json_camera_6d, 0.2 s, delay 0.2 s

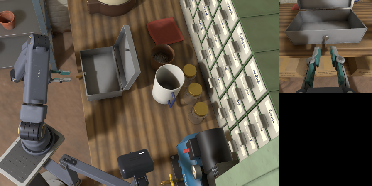R -343 -80 1629, 88 -1 47, 22 89 -40, 25. Camera 2393, 9 -42 -90
{"arm": {"position": [-0.343, -0.080, 1.629], "rotation": [0.415, -0.453, -0.789, 0.218, 0.892, -0.397], "gripper": 0.025}}

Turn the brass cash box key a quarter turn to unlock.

{"arm": {"position": [-0.304, -0.080, 1.647], "rotation": [0.417, -0.453, -0.788, 0.217, 0.892, -0.397], "gripper": 0.025}}
